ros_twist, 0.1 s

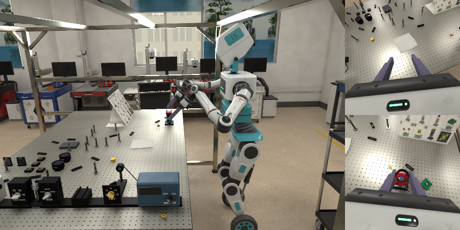R 563 -325 163, 65 0 -76, 1 -100 0, 47. L 524 216 233, 65 -17 -74, -25 -97 0, 65. Base. Camera 478 1824 741, 2 -96 -29, -100 -2 -2

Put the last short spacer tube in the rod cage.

right_twist: {linear: {x: 0.000, y: 0.000, z: -0.087}, angular: {x: 0.00, y: 0.00, z: 0.00}}
right_gripper: {position: 0.043}
left_twist: {linear: {x: 0.000, y: 0.000, z: 0.000}, angular: {x: 0.00, y: 0.00, z: 0.00}}
left_gripper: {position: 0.065}
cmd_vel: {linear: {x: 0.000, y: 0.000}, angular: {z: 0.00}}
